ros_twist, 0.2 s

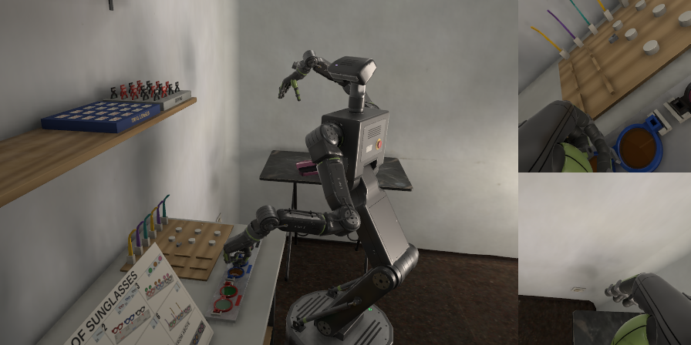R 480 -178 453, 0 0 -100, 100 0 0, 96, tips 15 -12 123, 21 106 124, 4 106 125, -13 107 122, -28 104 102. L 94 634 26, 1 1 -100, -87 -49 -1, 0, tips 17 -41 106, 19 -51 107, 7 -43 72, -10 -40 64, -21 -39 58. Base. Camera -700 1477 782, 60 -72 -34, -77 -64 1

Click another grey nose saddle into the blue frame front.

right_twist: {linear: {x: -0.001, y: -0.008, z: -0.001}, angular: {x: 0.00, y: 0.00, z: 0.00}}
right_gripper: {position: 0.096}
right_thumb: {thumb_x: 0.000, thumb_y: 0.000, thumb_z: 0.000}
right_index: {index_x: 0.000, index_y: 0.000, index_z: 0.000}
right_middle: {middle_x: 0.000, middle_y: 0.000, middle_z: 0.000}
right_ring: {ring_x: 0.000, ring_y: 0.000, ring_z: 0.000}
right_little: {little_x: 0.000, little_y: 0.000, little_z: 0.000}
left_twist: {linear: {x: 0.000, y: -0.004, z: -0.039}, angular: {x: 0.00, y: 0.00, z: 0.00}}
left_gripper: {position: 0.000}
left_thumb: {thumb_x: 0.001, thumb_y: 0.006, thumb_z: 0.006}
left_index: {index_x: -0.001, index_y: -0.003, index_z: 0.008}
left_middle: {middle_x: 0.000, middle_y: 0.000, middle_z: -0.009}
left_ring: {ring_x: 0.000, ring_y: 0.000, ring_z: -0.013}
left_little: {little_x: 0.002, little_y: -0.005, little_z: -0.007}
cmd_vel: {linear: {x: 0.000, y: 0.000}, angular: {z: 0.00}}
